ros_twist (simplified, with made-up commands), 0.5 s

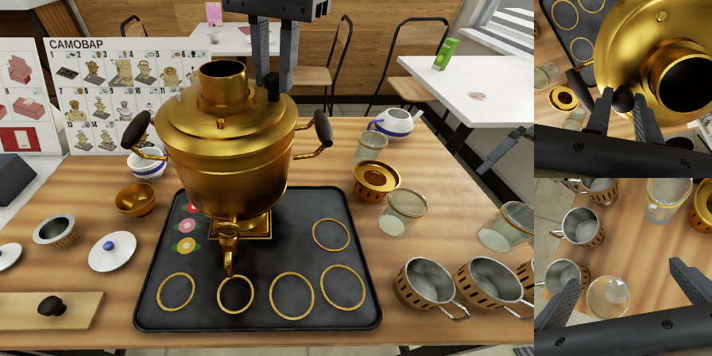R 380 -433 142, -24 44 -87, 87 49 1, 110. L 432 -10 309, 0 -2 -100, 55 84 -1, 26. Base. Head 0 46. Camera 120 0 441, 69 0 -72, 0 -100 0

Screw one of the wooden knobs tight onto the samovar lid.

right_twist: {linear: {x: 0.000, y: 0.000, z: 0.000}, angular: {x: 0.00, y: 0.00, z: 0.00}}
right_gripper: {position: 0.110}
left_twist: {linear: {x: 0.000, y: 0.000, z: 0.000}, angular: {x: 0.00, y: 0.00, z: -0.01}}
left_gripper: {position: 0.041}
cmd_vel: {linear: {x: 0.000, y: 0.000}, angular: {z: 0.000}}
head: {pan: 0.00, tilt: 0.00}
